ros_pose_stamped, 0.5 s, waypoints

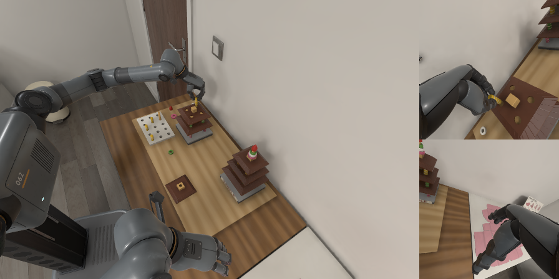R 562 -340 1095, 0 -1 -100, 96 -30 0, 96, tips 17 -13 122, 29 106 123, 6 107 125, -18 107 121. L 692 345 1014, 2 0 -100, -100 7 -2, 5, tips 17 -34 123, 24 -57 124, 6 -53 124, -13 -41 60. Base. Camera 530 -440 1664, 19 61 -77, 97 -24 5
right_pose: {position: {x: 0.5616, y: -0.3404, z: 1.0946}, orientation: {x: 0.805, y: 0.593, z: -0.002, w: 0.005}}
right_gripper: {position: 0.0960}
right_thumb: {thumb_x: 0.0169, thumb_y: -0.0127, thumb_z: 0.1219}
right_index: {index_x: 0.0291, index_y: 0.1060, index_z: 0.1235}
right_middle: {middle_x: 0.0056, middle_y: 0.1070, middle_z: 0.1246}
right_ring: {ring_x: -0.0180, ring_y: 0.1068, ring_z: 0.1211}
left_pose: {position: {x: 0.6917, y: 0.3451, z: 1.0138}, orientation: {x: -0.680, y: 0.733, z: -0.007, w: 0.007}}
left_gripper: {position: 0.0052}
left_thumb: {thumb_x: 0.0169, thumb_y: -0.0335, thumb_z: 0.1234}
left_index: {index_x: 0.0244, index_y: -0.0571, index_z: 0.1244}
left_middle: {middle_x: 0.0056, middle_y: -0.0534, middle_z: 0.1242}
left_ring: {ring_x: -0.0133, ring_y: -0.0412, ring_z: 0.0601}
base: {forward: 0.0000, left: 0.0000, turn_left: 0.000}

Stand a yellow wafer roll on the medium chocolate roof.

right_pose: {position: {x: 0.5613, y: -0.3411, z: 1.0949}, orientation: {x: 0.805, y: 0.593, z: -0.002, w: 0.005}}
left_pose: {position: {x: 0.6900, y: 0.3461, z: 1.0032}, orientation: {x: -0.680, y: 0.733, z: -0.007, w: 0.007}}
left_gripper: {position: 0.0000}
left_thumb: {thumb_x: 0.0178, thumb_y: -0.0377, thumb_z: 0.1224}
left_index: {index_x: 0.0245, index_y: -0.0535, index_z: 0.1233}
left_middle: {middle_x: 0.0056, middle_y: -0.0528, middle_z: 0.1231}
left_ring: {ring_x: -0.0133, ring_y: -0.0412, ring_z: 0.0605}
